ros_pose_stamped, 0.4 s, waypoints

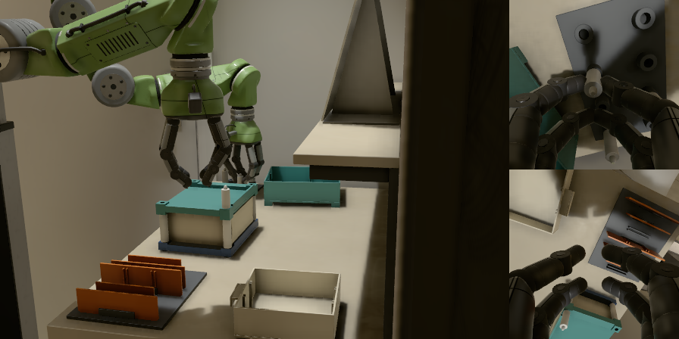R 496 -212 213, 0 0 -100, -92 -40 0, 14, tips 18 -15 147, 18 15 147, -18 15 146, -18 -15 147. L 420 372 50, 0 0 -100, -93 36 0, 9, tips 18 11 146, 18 -14 146, -18 -4 145, -18 6 145. Base. Camera 794 -1053 447, -23 94 -25, 97 23 -2
right_pose: {position: {x: 0.4960, y: -0.2120, z: 0.2129}, orientation: {x: 0.837, y: -0.548, z: -0.001, w: 0.001}}
right_gripper: {position: 0.0145}
right_thumb: {thumb_x: 0.0184, thumb_y: -0.0154, thumb_z: 0.1466}
right_index: {index_x: 0.0184, index_y: 0.0151, index_z: 0.1466}
right_middle: {middle_x: -0.0184, middle_y: 0.0152, middle_z: 0.1464}
right_ring: {ring_x: -0.0184, ring_y: -0.0152, ring_z: 0.1466}
left_pose: {position: {x: 0.4195, y: 0.3716, z: 0.0497}, orientation: {x: -0.564, y: 0.826, z: -0.002, w: 0.000}}
left_gripper: {position: 0.0093}
left_thumb: {thumb_x: 0.0184, thumb_y: 0.0115, thumb_z: 0.1457}
left_index: {index_x: 0.0184, index_y: -0.0139, index_z: 0.1460}
left_middle: {middle_x: -0.0184, middle_y: -0.0041, middle_z: 0.1455}
left_ring: {ring_x: -0.0184, ring_y: 0.0055, ring_z: 0.1452}
base: {forward: 0.0000, left: 0.0000, turn_left: 0.000}

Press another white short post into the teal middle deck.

right_gripper: {position: 0.0151}
right_thumb: {thumb_x: 0.0184, thumb_y: -0.0153, thumb_z: 0.1466}
right_index: {index_x: 0.0184, index_y: 0.0160, index_z: 0.1468}
right_middle: {middle_x: -0.0184, middle_y: 0.0151, middle_z: 0.1465}
right_ring: {ring_x: -0.0184, ring_y: -0.0156, ring_z: 0.1467}
left_pose: {position: {x: 0.4193, y: 0.3713, z: 0.0602}, orientation: {x: -0.562, y: 0.827, z: -0.001, w: -0.001}}
left_gripper: {position: 0.0000}
left_thumb: {thumb_x: 0.0185, thumb_y: -0.0138, thumb_z: 0.1316}
left_index: {index_x: 0.0184, index_y: 0.0233, index_z: 0.1224}
left_middle: {middle_x: -0.0184, middle_y: 0.0308, middle_z: 0.1193}
left_ring: {ring_x: -0.0184, ring_y: -0.0286, ring_z: 0.1210}
base: {forward: 0.0006, left: 0.0001, turn_left: -0.001}
